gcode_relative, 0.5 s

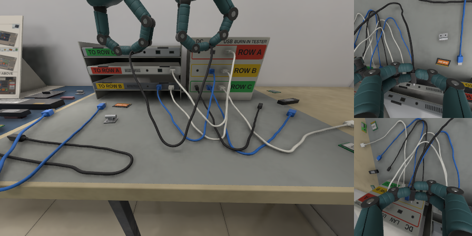R 484 -69 152, 11 -32 -94, -11 93 -34, 5, tips 0 -13 129, 12 10 129, -12 10 131. L 484 91 144, 8 -28 -96, 11 96 -27, 4, tips 0 12 129, 12 -9 130, -12 -10 131. Base. Head 0 29. Camera 187 0 144, 88 0 -48, 0 -100 0

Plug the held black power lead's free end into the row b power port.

T1 G91 G1 X22.8 Y0.7 Z-44.2 A-1.0 B-0.4 C-0.2 S0.0
T2 G91 G1 X22.8 Y0.8 Z-82.3 A-0.5 B-0.1 C-0.1 S0.0
